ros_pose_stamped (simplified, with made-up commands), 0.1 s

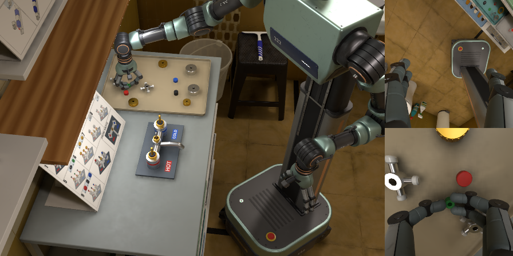R 471 -573 858, 0 0 -100, 98 -22 0, 6, tips 0 -13 129, 12 10 131, -12 10 131. L 243 248 896, -1 -2 -100, -7 -100 2, 126, tips 0 75 145, 12 -74 147, -12 -74 147. Base. Camera 996 778 2244, -34 -55 -76, -84 54 -1
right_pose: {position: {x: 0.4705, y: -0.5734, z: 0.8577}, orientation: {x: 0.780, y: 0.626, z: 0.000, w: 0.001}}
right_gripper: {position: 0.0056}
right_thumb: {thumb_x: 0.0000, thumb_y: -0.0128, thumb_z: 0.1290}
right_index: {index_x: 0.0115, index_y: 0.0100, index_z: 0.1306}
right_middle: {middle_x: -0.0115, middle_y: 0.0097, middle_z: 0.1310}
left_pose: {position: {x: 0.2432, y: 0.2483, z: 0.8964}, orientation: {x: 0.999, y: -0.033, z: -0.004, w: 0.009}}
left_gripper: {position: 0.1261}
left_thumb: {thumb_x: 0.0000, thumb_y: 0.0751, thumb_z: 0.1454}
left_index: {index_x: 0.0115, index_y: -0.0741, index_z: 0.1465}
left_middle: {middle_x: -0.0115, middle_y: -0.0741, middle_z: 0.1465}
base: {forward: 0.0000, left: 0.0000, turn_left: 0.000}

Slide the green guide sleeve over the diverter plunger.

right_pose: {position: {x: 0.4715, y: -0.5692, z: 0.8692}, orientation: {x: 0.780, y: 0.626, z: 0.000, w: 0.001}}
right_gripper: {position: 0.0000}
right_thumb: {thumb_x: 0.0000, thumb_y: -0.0108, thumb_z: 0.1283}
right_index: {index_x: 0.0115, index_y: 0.0070, index_z: 0.1296}
right_middle: {middle_x: -0.0115, middle_y: 0.0068, middle_z: 0.1299}
left_pose: {position: {x: 0.2431, y: 0.2484, z: 0.8964}, orientation: {x: 0.999, y: -0.033, z: -0.004, w: 0.009}}
base: {forward: -0.0001, left: -0.0001, turn_left: 0.000}
